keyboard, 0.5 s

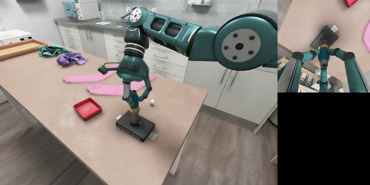R -21 304 375, 0 100 0, 41 0 91, 26, tips 0 -21 152, 19 11 152, -18 10 152. Base. Camera 460, -1 60 80, 100 2 0

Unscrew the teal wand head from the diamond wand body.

> f1 e14 z10 thumb 0 -11 2 index 11 6 3 middle -10 6 3
